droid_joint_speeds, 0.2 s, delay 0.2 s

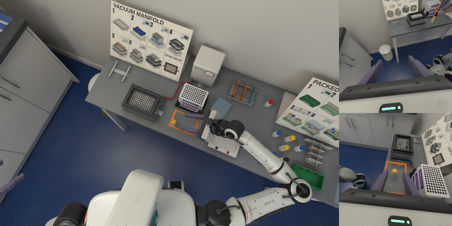R joints 62 77 -62 125 -76 49 -26, 428 -164 131, 30 67 -68, 91 -41 0, 52. L joints 123 132 -75 107 -62 105 -42, 220 531 244, 62 -36 -70, -50 -87 0, 95. Torso joints 359. Base. Camera 187 -85 1136, 27 -1 -96, -2 -100 0

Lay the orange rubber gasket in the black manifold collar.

[0.24, -0.75, -0.19, -0.31, -0.50, 0.05, 0.52, 0.57, 0.00, -0.01, 0.01, -0.01, 0.00, 0.01, 0.01, 0.26, -0.004, 0.000, 0.000, 0.00]
